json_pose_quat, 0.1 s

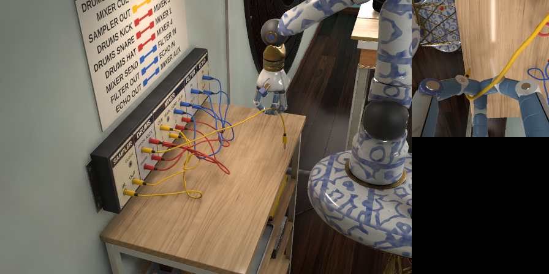R 374 -70 185, 0 0 -100, 84 -55 0, 0, tips 0 -7 134, 5 3 136, -6 3 135. Base. Camera 90 1079 896, 33 -76 -56, -93 -37 -5
{"arm": {"position": [0.374, -0.070, 0.185], "rotation": [0.002, -0.879, -0.477, -0.001], "gripper": 0.000, "thumb": [0.000, -0.007, 0.134], "index": [0.005, 0.003, 0.136], "middle": [-0.006, 0.003, 0.135]}, "base": [0.000, 0.000, 0.000]}

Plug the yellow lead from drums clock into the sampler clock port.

{"arm": {"position": [0.382, -0.098, 0.177], "rotation": [0.002, -0.871, -0.492, -0.001], "thumb": [0.000, 0.001, 0.129], "index": [-0.005, -0.003, 0.127], "middle": [0.004, -0.002, 0.128]}}
